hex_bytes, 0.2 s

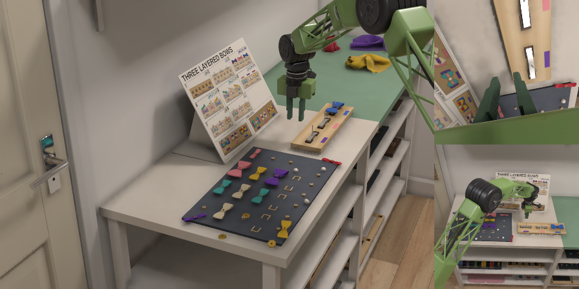R 222 834 1817, 0 100 0, 89 0 -46, 27. Base. Camera 910, -1 45 89, 100 3 0

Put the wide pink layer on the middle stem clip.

5D17718258027F181CBD1800800800
